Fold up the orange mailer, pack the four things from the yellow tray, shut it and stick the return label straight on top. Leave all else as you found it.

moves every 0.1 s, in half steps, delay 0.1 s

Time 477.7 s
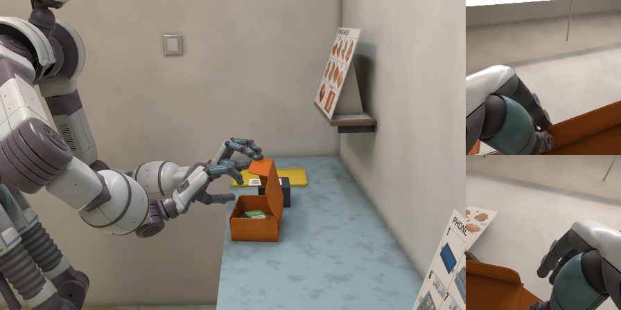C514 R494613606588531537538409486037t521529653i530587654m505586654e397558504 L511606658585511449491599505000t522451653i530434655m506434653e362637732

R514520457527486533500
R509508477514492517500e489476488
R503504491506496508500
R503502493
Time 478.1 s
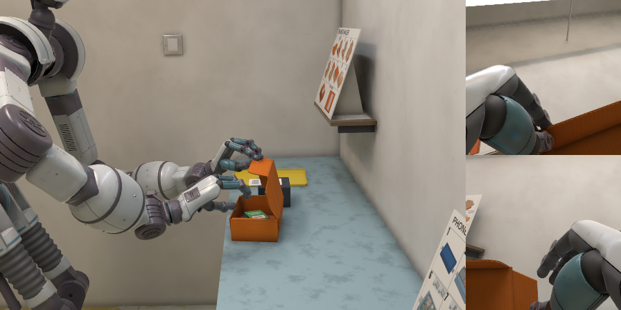C514 R496617598574540553559423475037t521529653i530587654m505586654e391551499 L511606658585511449491599505000t522451653i530434655m506434653e362637732

R501502494502500503500
R501502497503498505500
R503504501503498505500e482516498
R504504502503498505500e469528497
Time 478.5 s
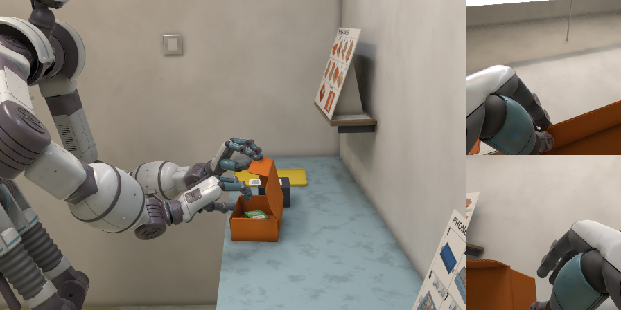C514 R496617597573541555562426474037t521529653i530587654m505586654e390550498 L511606658585511449491599505000t522451653i530434655m506434653e362637732

R502504499503498505500e463532496
R503500493504498502500e462528494
R500504490502498503500e461528495
R503502498502498503500e461534500
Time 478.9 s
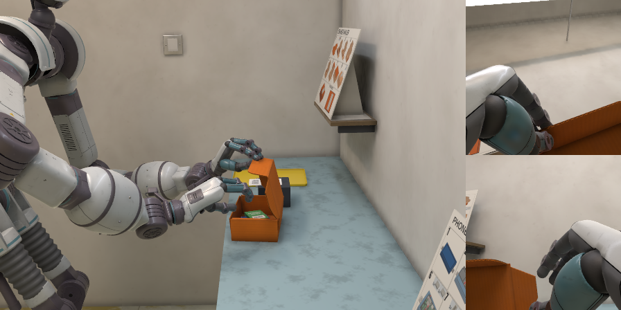C514 R497618597570542557565429473037t521529653i530587654m505586654e384556497 L511606658585511449491599505000t522451653i530434655m506434653e362637732

R503500508505496504500e462544504
R504502509505496504500e457552508
R502502499504498502500e450552508
R500502483502500503500e444546507
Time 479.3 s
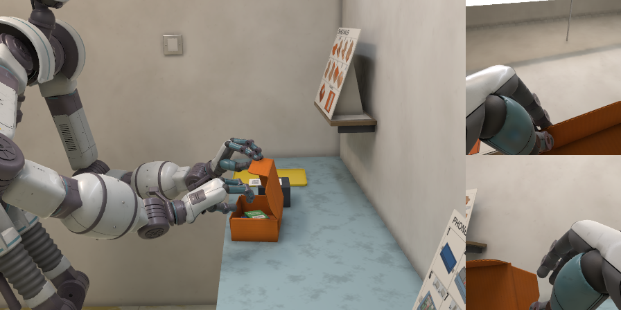C514 R497619598568543560567431473037t521529653i530587654m505586654e375564498 L511606658585511449491599505000t522451653i530434655m506434653e362637732

R499504481502500503500e443548509
R504500495504498502500e452554515
R506500505504498502500e457558522
R505502504504498502500e456558525
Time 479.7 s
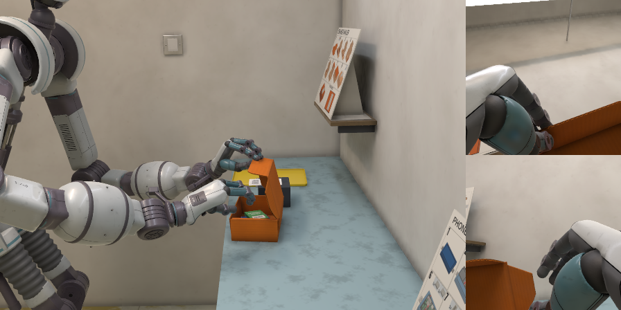C514 R497619595566543562569433472037t521529653i530587654m505586654e364574500 L511606658585511449491599505000t522451653i530434655m506434653e362637732

R502502492502500503500e450556526 Lt502479492m500507497
R498506479503500505500e446550524
R498504482502502503500e462534519
R500502490e484514508
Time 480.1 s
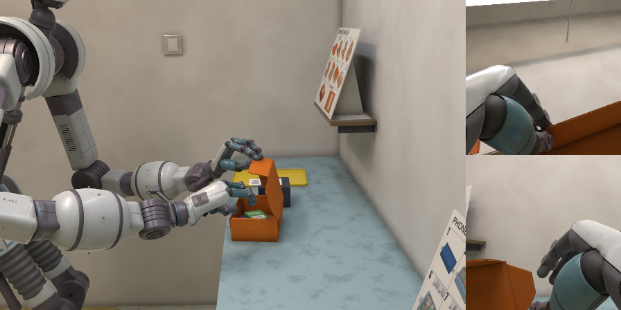C514 R498619594564543563571436472037t521529653i530587654m505586654e355585505 L511606658585511449491599505000t522451653i530434655m506434653e362637732

hold
hold
hold
R516496499507496507500t500498500i500502500m500503500e476552536
